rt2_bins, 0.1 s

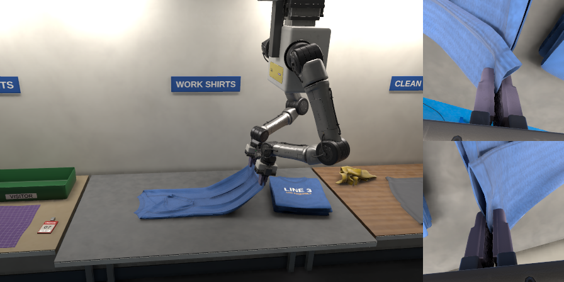R 150 -100 169, 19 1 -98, 98 1 19, 5. L 146 109 169, 18 0 -98, -98 -1 -18, 5. Base. Camera 585 1593 944, -12 -93 -35, -99 12 2

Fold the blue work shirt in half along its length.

0 125 128 139 128 125 127 255 125 128 139 128 125 128 244 128 128 128
